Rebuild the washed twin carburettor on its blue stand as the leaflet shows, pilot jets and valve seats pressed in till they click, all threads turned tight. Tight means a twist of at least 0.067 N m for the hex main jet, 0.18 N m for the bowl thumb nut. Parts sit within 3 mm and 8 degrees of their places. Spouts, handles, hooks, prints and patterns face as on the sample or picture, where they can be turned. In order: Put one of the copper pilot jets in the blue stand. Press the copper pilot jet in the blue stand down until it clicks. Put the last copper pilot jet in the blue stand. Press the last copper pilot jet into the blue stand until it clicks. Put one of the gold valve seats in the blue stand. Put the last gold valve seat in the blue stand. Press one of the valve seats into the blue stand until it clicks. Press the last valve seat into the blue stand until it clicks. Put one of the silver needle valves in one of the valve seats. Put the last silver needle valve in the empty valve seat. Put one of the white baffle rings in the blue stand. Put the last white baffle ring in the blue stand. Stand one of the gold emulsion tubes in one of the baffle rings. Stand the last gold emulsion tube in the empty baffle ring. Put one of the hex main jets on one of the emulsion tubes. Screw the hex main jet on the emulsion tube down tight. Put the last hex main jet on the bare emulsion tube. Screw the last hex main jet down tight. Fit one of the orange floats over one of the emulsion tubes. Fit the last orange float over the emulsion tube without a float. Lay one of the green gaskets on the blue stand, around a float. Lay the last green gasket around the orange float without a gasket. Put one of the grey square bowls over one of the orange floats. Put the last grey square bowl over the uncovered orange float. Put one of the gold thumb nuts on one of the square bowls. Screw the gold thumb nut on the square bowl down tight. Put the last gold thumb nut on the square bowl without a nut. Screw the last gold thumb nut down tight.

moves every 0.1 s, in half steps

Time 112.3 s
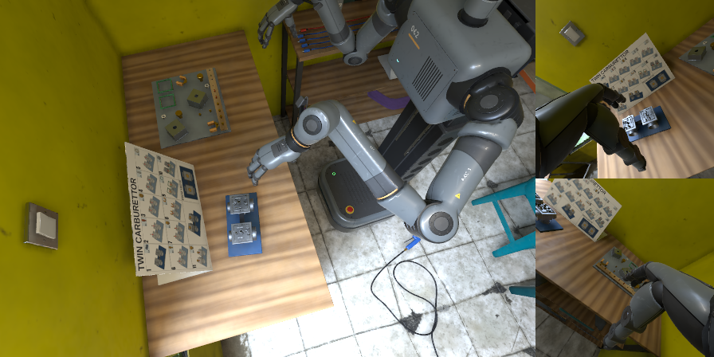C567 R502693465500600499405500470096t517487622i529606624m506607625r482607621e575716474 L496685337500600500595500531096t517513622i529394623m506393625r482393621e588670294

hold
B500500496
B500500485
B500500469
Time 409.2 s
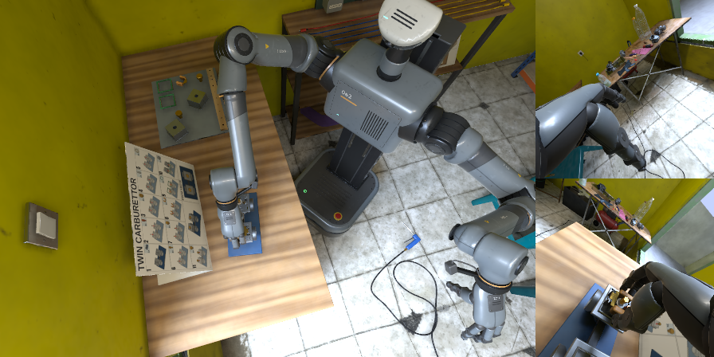C567 R470739303500600501513501401043t517516623i526575625m506576624r487542556e472642401 L614706245500600500483500598096t517513622i529394623m506393625r482393621e674703318

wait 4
Rt501504500i500498500m500498500
Rt500499500i500499500m500499500
Ri500501500m500501500
Rt500499500i500502500m500502500
Rt500498500i500503500m500503500
Rt500497500i500503500m500503500
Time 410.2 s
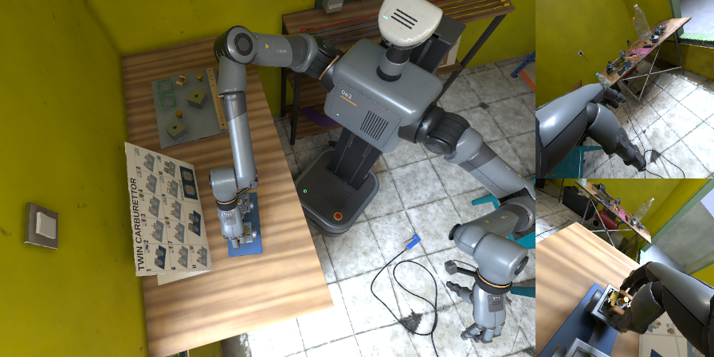C567 R470739303500600501513501401047t517514624i526578625m506578625r487542556e472642401 L614706245500600500483500598096t517513622i529394623m506393625r482393621e674703318

Rt500497500i500505500m500504500r500499504
Rr500498506
Rr500499507
Rm500501500r500500506
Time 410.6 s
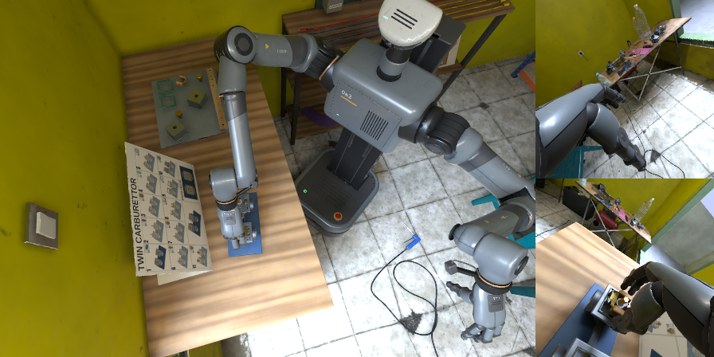C567 R470739303500600501513501401054t517511624i527582625m506582624r487540562e472642402 L614706245500600500483500598096t517513622i529394623m506393625r482393621e674703318

Rm500501500r500500504
hold
R500494500r500500501
R500486500
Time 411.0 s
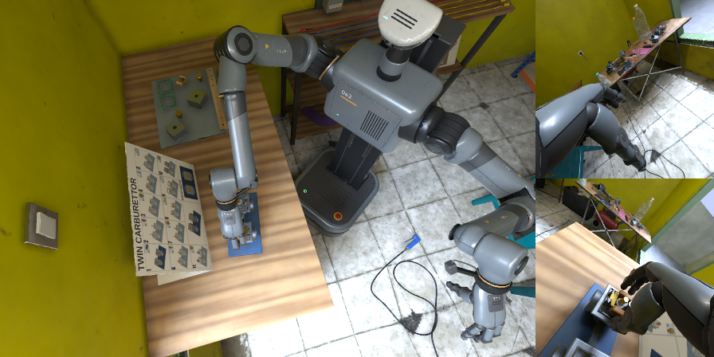C567 R470739303500600501513501401055t517511624i527582625m506582624r487540566e472642402 L614706245500600500483500598096t517513622i529394623m506393625r482393621e674703318

R500472500
R500458500
R501454501501500501500
R501462501e507484510
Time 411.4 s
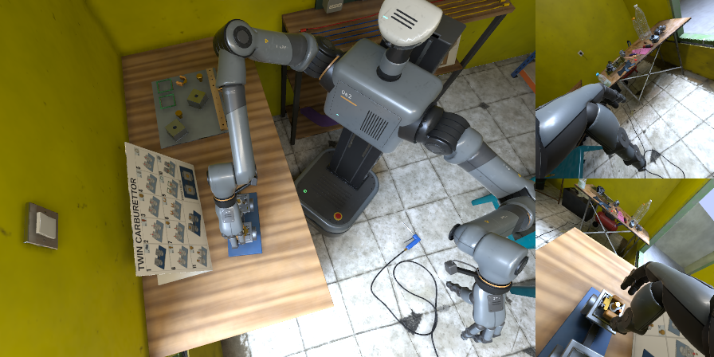C567 R470731303500600501513501401055t517511624i527582625m506582624r487540566e472640405 L614706245500600500483500598096t517513622i529394623m506393625r482393621e674703318

R500478500
R500492500
hold
hold
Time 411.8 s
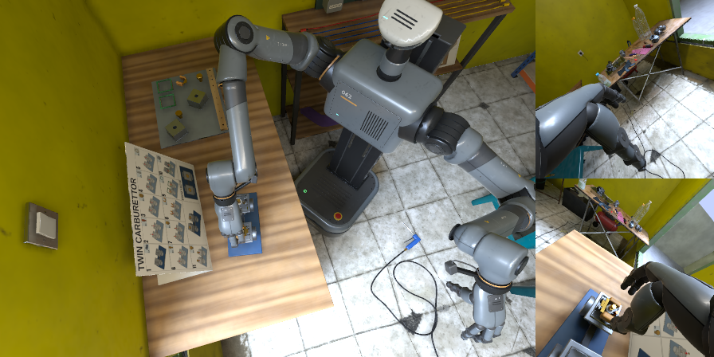C567 R470728303499600502513502401055t517511624i527582625m506582624r487540566e473639406 L614706245500600500483500598096t517513622i529394623m506393625r482393621e674703318

hold
hold
Re491510505
Re477530516
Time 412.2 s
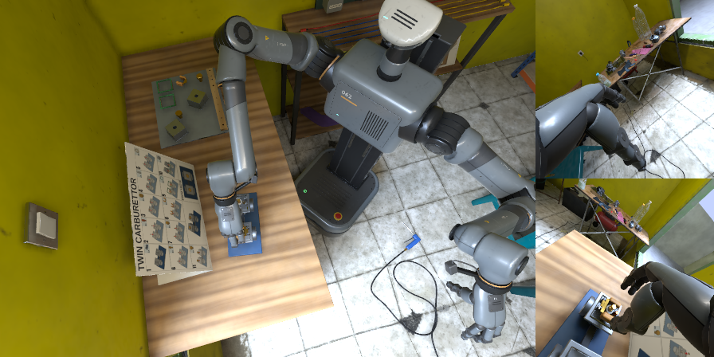C567 R470728302499600502513502401055t517511624i527582625m506582624r487540566e472640406 L614706245499600500483500598096t517513622i529394623m506393625r482393621e674703318

R499502501e468544524
Re465554524
R499502501e467558526
Re470562523
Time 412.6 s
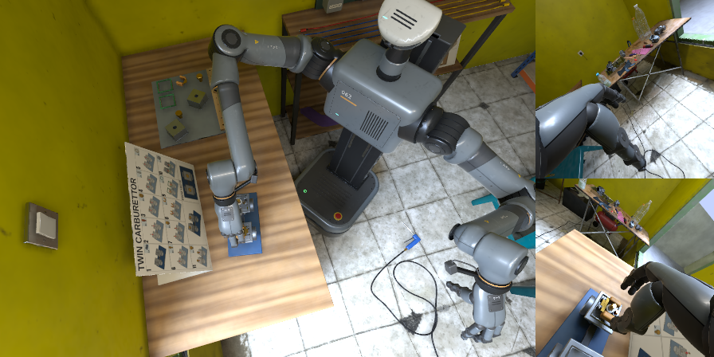C567 R470728303499600501513501401055t517511624i527582625m506582624r487540566e465651412 L614706245500600500483500598096t517513622i529394623m506393625r482393621e674703318

R499500501e474562519
R499502501501500501500e478564515
Re483564511
R501502501e486566511
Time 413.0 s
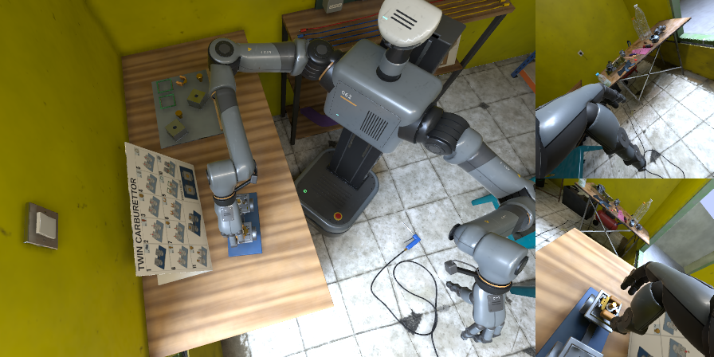C567 R470728302499600501513502401055t517511624i527582625m506582624r487540566e460664415 L614706245499600500483500598096t517513622i529394623m506393625r482393621e673704318

Re488568508
R501502501e491576505
Re496574498
R500502500501500499500e502576496 Le503498500
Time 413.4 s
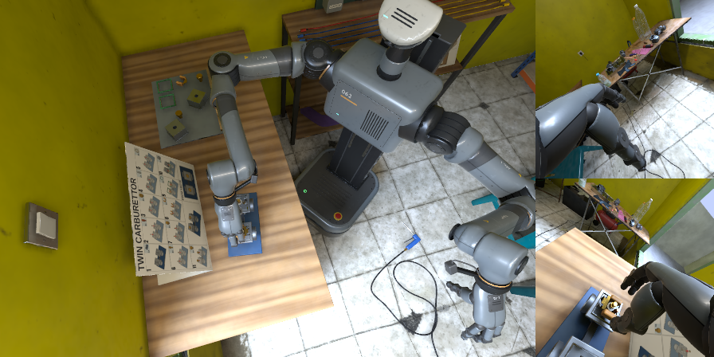C567 R470728303499600501513501401055t517511624i527582625m506582624r487540566e458678416 L614706245500600500483500598096t517513622i529394623m506393625r482393621e674703318

R501500499e506594492
Re512590489
R501500499e517580486
R504502502501498501500e522576482
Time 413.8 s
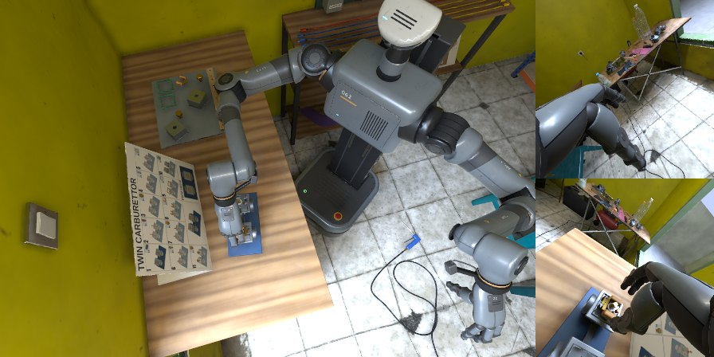C567 R470728303500600501513501401055t517511624i527582625m506582624r487540566e461697414 L614706245500600500483500598096t517513622i529394623m506393625r482393621e674703318

R501500501e514544489
Re506514495
hold
hold
hold
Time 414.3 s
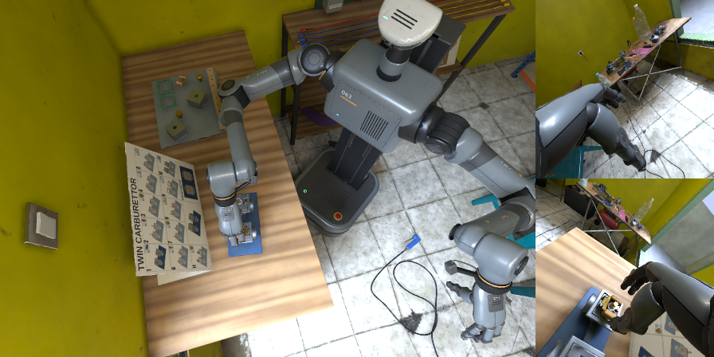C567 R470728303499600502513502401055t517511624i527582625m506582624r487540566e463703413 L614706245500600500483500598096t517513622i529394623m506393625r482393621e674703318

R492502515500502500500t500499500i500501500m500501500
R481504535500504500500
R463508565500506500500
R449510592499506499500
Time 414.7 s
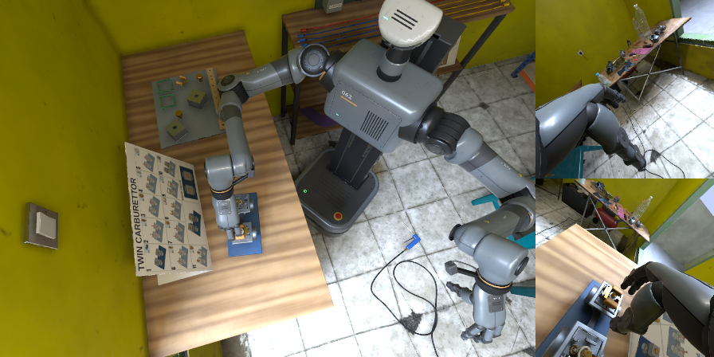C567 R466729310499600502510502401056t517510624i527583625m506583624r487540566e461703421 L614707245499600500483500598096t517513622i529394623m506393625r482393621e674703318

R440512609499508499500
R437512611500510500500
R439512610501508499500
R437512611501508499500
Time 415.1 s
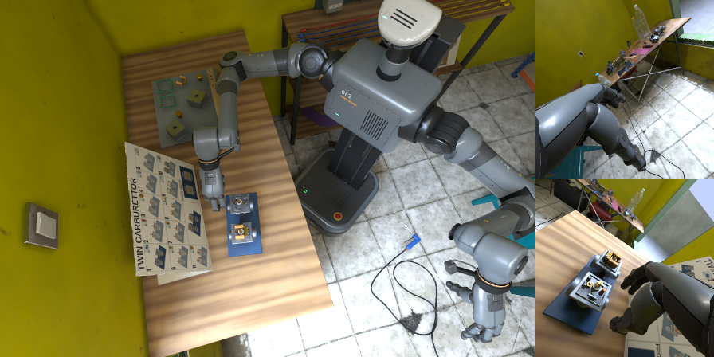C567 R452732334500600501504501400056t517510624i527583625m506583624r487540566e462701445 L614706245499600500483500598096t517513622i529394623m506393625r482393621e674703318

R437512611500510500500
R437512611500510500500
R439512610501508499500
R437514608501508499500
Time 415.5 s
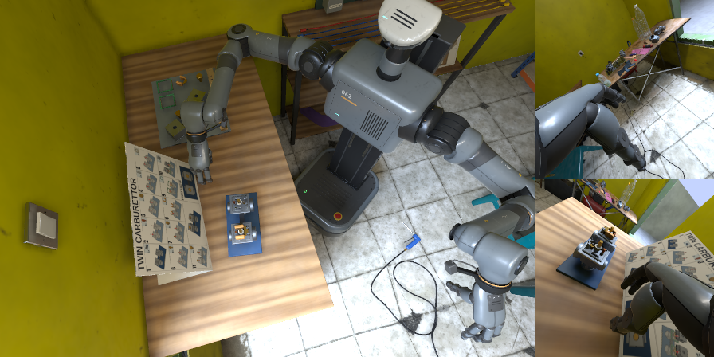C567 R438735359500600500497500400056t517510624i527583625m506583624r487540566e469691466 L614706246499600500483500598096t517513622i529394623m506393625r482393621e674703318

R437514608503508500500
R439514610503508500500
R439514610500510500500
R439516613500510500500
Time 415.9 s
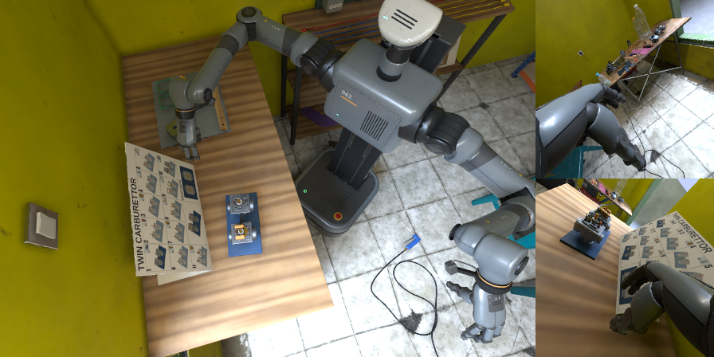C567 R424738383500600500490500401056t517510624i527583625m506583624r487540566e477687478 L614706245499600500483500598096t517513622i529394623m506393625r482393621e674703318

R441516616501508499500
R445516617501508499500
R450516619501510499500
R455516622501510499500e526518522
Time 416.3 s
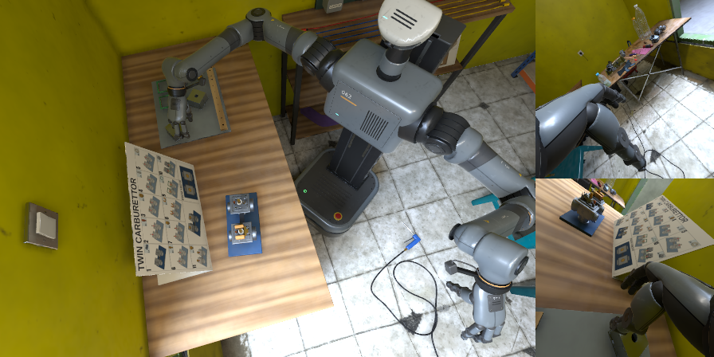C567 R412741408500600499483499401056t517510624i527583625m506583624r487540566e484694485 L614706245499600500483500598096t517513622i529394623m506393625r482393621e674703318

R459516623501510499500e523512519
R462516626501510499500e519512515
R465516626501510499500
R468516624501508499500
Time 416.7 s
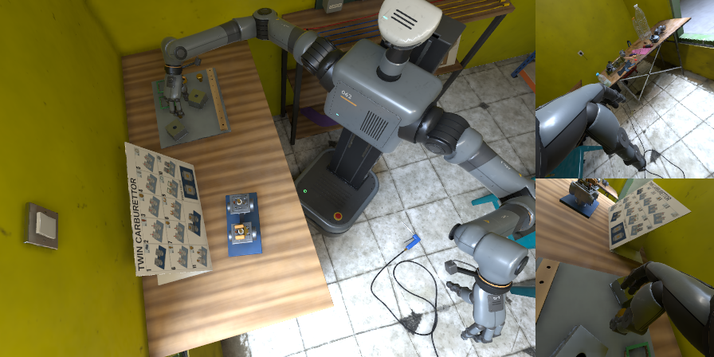C567 R404744436501600499476499403056t517510624i527583625m506583624r487540566e489697489 L614706245499600500483500598096t517513622i529394623m506393625r482393621e674703318

R468516624501508501500
R469514622501510501500
R470514617501510499500e483494488
R471516609501508499500e474488481
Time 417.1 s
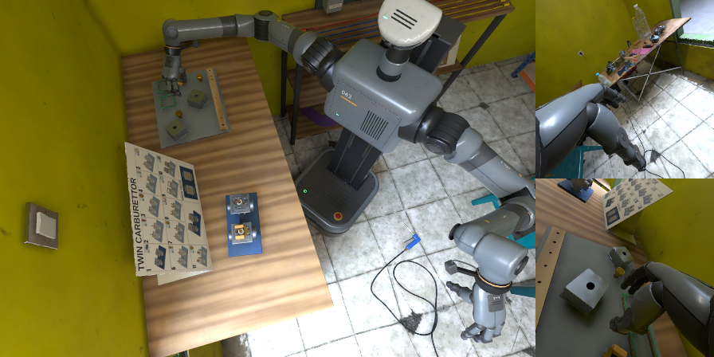C567 R397747463501600498469499405056t517510624i527583625m506583624r487540566e488698488 L614706245499600500483500598096t517513622i529394623m506393625r482393621e674703318

R474520595501506501500e470490476
R479524580503506500500
R487530551
R495530521
